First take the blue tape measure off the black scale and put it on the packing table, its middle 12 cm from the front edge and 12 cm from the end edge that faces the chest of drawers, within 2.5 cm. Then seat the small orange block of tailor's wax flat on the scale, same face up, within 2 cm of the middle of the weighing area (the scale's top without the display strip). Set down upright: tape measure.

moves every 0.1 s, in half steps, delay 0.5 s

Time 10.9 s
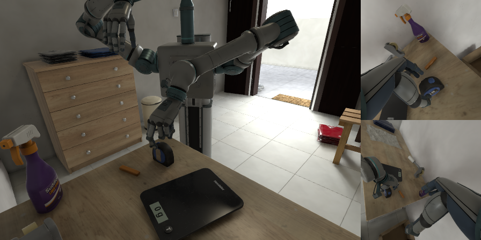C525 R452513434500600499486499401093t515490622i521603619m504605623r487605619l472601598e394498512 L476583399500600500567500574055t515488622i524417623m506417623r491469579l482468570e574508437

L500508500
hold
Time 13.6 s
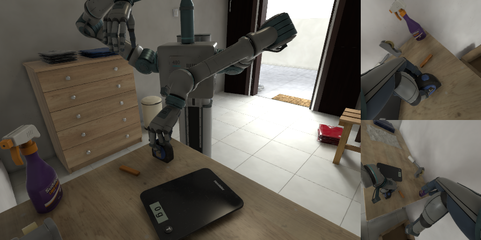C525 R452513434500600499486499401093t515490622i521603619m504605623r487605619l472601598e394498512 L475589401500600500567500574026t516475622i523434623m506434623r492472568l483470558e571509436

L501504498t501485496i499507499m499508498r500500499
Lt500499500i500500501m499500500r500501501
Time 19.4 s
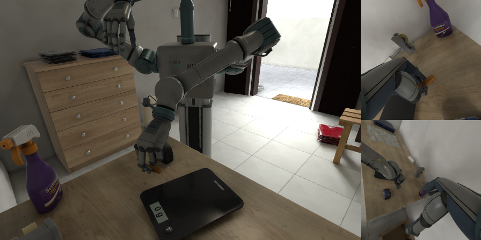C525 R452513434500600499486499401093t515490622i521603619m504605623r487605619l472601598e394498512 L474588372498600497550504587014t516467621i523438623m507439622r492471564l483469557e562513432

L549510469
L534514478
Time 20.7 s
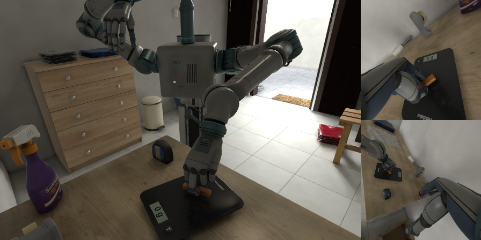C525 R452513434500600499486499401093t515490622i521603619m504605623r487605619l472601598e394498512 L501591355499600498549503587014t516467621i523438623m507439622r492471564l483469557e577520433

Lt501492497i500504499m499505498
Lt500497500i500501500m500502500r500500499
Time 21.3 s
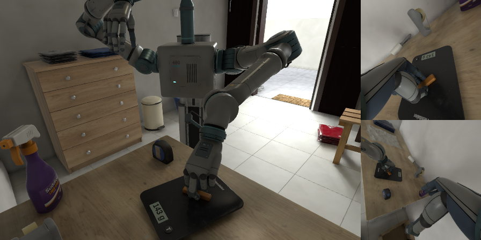C525 R452513434500600499486499401093t515490622i521603619m504605623r487605619l472601598e394498512 L501594355499600498549503587014t516467621i523438623m507439622r492471564l483469557e576521433

L500478500t500506501i500493500m500493500r500499506l499500505
L502456501l499499509
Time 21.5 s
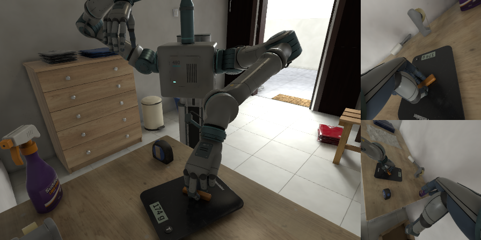C525 R452513434500600499486499401093t515490622i521603619m504605623r487605619l472601598e394498512 L501594355499600498549503587015t516468621i524437623m506438623r492471564l483469557e576521433

L502436508i500500499r499500503l500500505e515480514
L504422516r499498507l500499505e522478518
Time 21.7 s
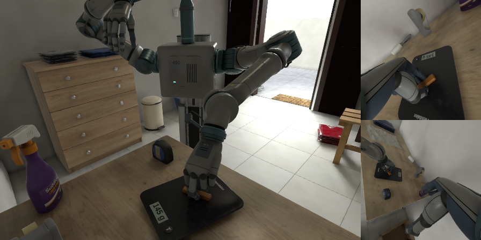C525 R452513434500600499486499401093t515490622i521603619m504605623r487605619l472601598e394498512 L501594355499600498549503587018t516469621i523436623m506436623r492471565l483469557e576521433

L510424527
L514428534r500499503
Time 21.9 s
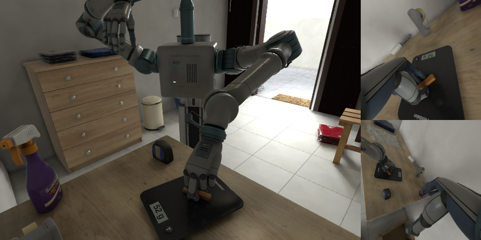C525 R452514434500600499486499401093t515490622i521603619m504605623r487605619l472601598e394498512 L501593355499600498549503587029t516474621i523429624m507431623r492471567l483469559e576520433

L512440535r500500502l500499504
L509456528r500500501
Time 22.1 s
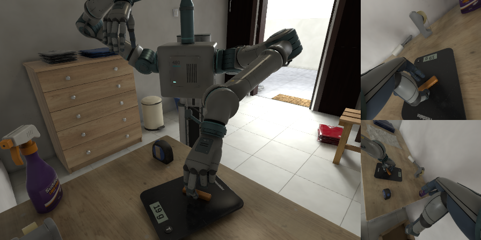C525 R452514434500600499486499401093t515490622i521603619m504605623r487605619l472601598e394498512 L501587355499600497549503587033t515476622i524428623m506429623r492470571l482469564e578518434

L505476515l500500502
Ll500500501
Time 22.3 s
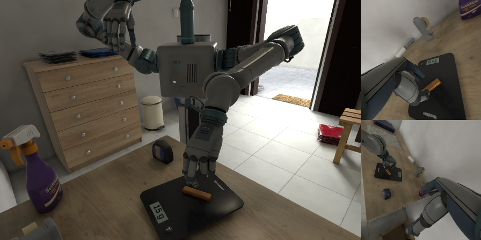C525 R452513434500600499486499401093t515490622i521603619m504605623r487605619l472601598e394498512 L502578358498600497549503587033t515476622i523429623m506429623r492470575l482469566e581515437

hold
hold
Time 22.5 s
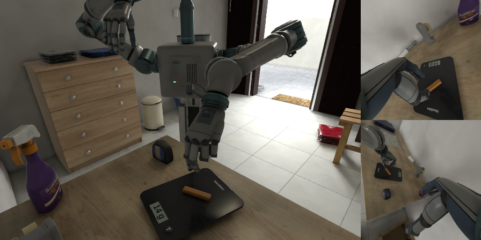C525 R452513434500600499486499401093t515490622i521603619m504605623r487605619l472601598e394498512 L504569363498600497549503587033t515476622i523429623m506429623r492469577l482468568e584512440

hold
hold
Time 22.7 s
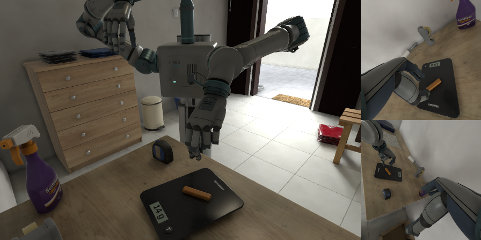C525 R452513434500600499486499401093t515490622i521603619m504605623r487605619l472601598e394498512 L504567364498600497549503587033t515476622i523429623m506429623r491469578l482468570e585510441

hold
hold
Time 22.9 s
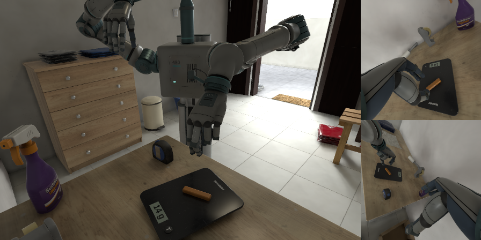C525 R452514434500600499486499401093t515490622i521603619m504605623r487605619l472601598e394498512 L504566365499600497549503587033t515476622i523429623m506429623r491469578l482468570e585510441

hold
hold
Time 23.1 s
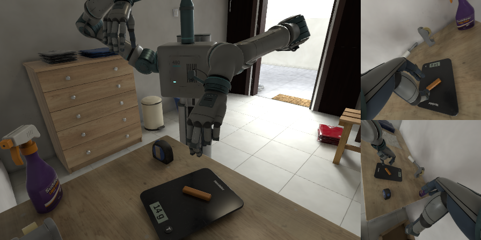C525 R452514434500600499486499401093t515490622i521603619m504605623r487605619l472601598e394498512 L504566364499600498549503587033t515476622i523429623m506429623r491469578l482468570e585510441

hold
hold
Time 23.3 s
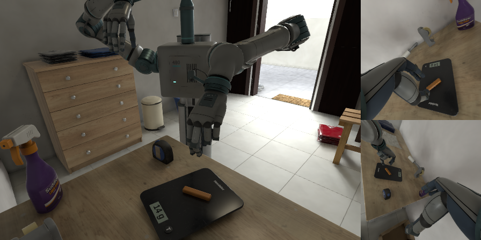C525 R452513434500600499486499401093t515490622i521603619m504605623r487605619l472601598e394498512 L504566364499600498549503587033t515476622i523429623m506429623r491469578l482468570e585510441

hold
hold
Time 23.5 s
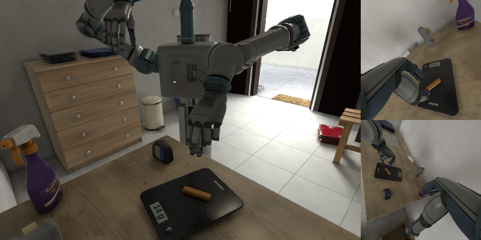C525 R452513434500600499486499401093t515490622i521603619m504605623r487605619l472601598e394498512 L504566364499600498549503587033t515476622i523429623m506429623r491469578l482468570e585510441

hold
hold
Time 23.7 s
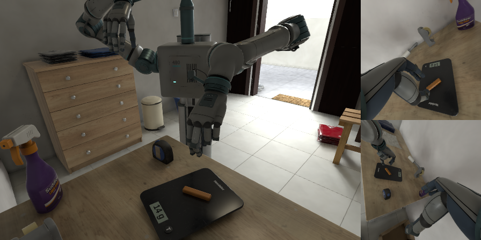C525 R452513434500600499486499401093t515490622i521603619m504605623r487605619l472601598e394498512 L504566364499600498549503587033t515476622i523429623m506429623r491469578l482468570e585510441

done
